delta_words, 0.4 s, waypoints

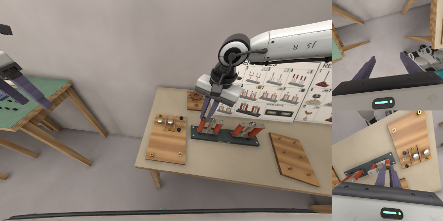R 163 362 288, 0 100 0, -78 -1 63, 14. L -459 269 278, 0 100 0, 98 0 -20, 92. Base. Head -1 48. Camera 498, 0 75 67, 100 0 0

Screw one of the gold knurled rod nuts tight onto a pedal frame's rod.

R down 3 cw 52 close 14 L down 1 B500500500
